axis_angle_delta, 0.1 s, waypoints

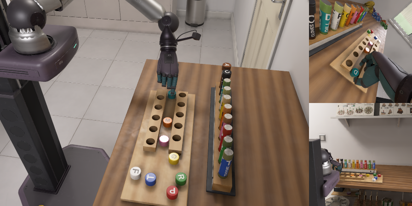R 531 60 57, 0 -1 -100, 16 -99 1, 28, tips 15 17 124, 15 76 126, 6 43 74, -10 40 66, -21 39 59. Base. Camera 613 -753 685, -14 74 -65, 98 18 -1

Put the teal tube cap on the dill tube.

position: 0.0 0.1 -2.8; rotation: 0.02 0.47 0.88 0.1; gripper: 1.9; thumb: 0.0 0.6 0.0; index: 0.0 -0.8 0.0; middle: 0.0 0.0 0.0; ring: 0.0 0.0 0.0; little: 0.0 0.0 0.0
base: 0.0 0.0 0.0
